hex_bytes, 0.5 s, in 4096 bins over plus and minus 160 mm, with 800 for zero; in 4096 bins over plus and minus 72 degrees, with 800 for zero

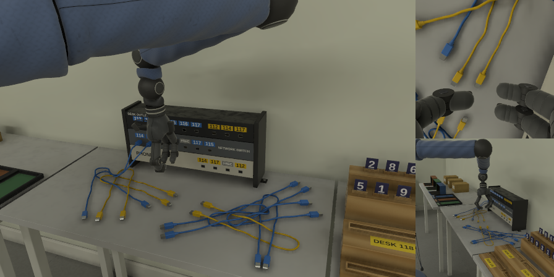R -155 516 997, 8 100 2, 23 -4 97, 27, tips 0 -26 159, 15 24 160, -15 24 160. Base. Camera 624, -1 39 92, 100 4 0

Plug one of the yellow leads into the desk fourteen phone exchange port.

8217E0A938377FC9AED1B800800800800800800800800800800800800
